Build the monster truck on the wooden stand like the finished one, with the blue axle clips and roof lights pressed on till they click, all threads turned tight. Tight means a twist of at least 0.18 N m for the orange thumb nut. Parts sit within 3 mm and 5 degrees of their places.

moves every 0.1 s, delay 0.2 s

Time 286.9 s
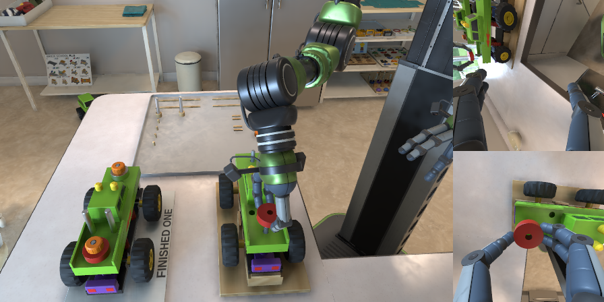C539 R520615352499600503475497597039t500471645i512526646m488527646e560571441 L607618389434572477568569524126t500575645i512426647m488426647e713577425

hold
hold
hold
R501499503
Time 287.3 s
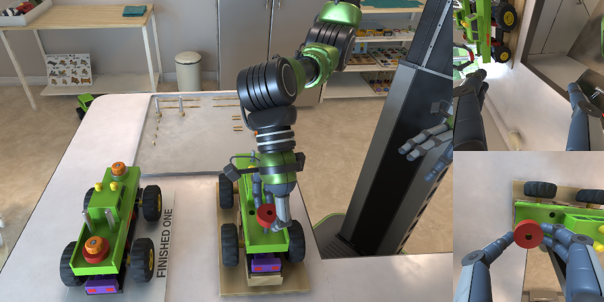C539 R520615352499600502475497597039t500471645i512526646m488527646e560571441 L607618388434572477568569524126t500575645i512426647m488426647e712577425

hold
hold
R500499502
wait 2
R499500501501501499500
R498502501502501498500
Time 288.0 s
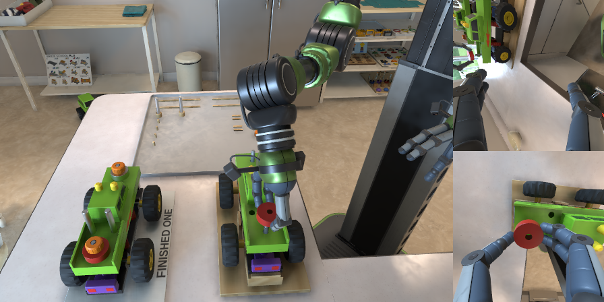C539 R520615353499600502475497597039t500471645i512526646m488527646e560572442 L607618388434572477568569524126t500575645i512426647m488426647e712577425

R497503501
R498504501501500498500
R499506501t500515497i500488497
R500509502
